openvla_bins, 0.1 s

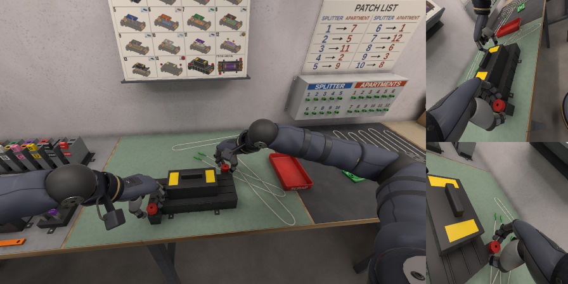R 45 86 606, 0 78 62, -63 -49 61, 32, tips 15 24 124, 24 71 125, 7 70 125, -10 40 66, -21 39 60. L -173 185 483, -1 79 62, -64 47 -60, 31, tips 15 -24 124, 24 -69 125, 6 -70 125, -9 -40 63, -21 -39 57. Base. Head -20 39. Camera 519, 0 -78 -62

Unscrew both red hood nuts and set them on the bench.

128 128 128 128 149 145 86 128 128 128 128 128 128 128 128 128 128 128 128 128 128 128 128 128 128 129 148 145 81 128 128 128 128 128 128 128 128 128 128 128 129 128 128 129 128 128 128 128 128
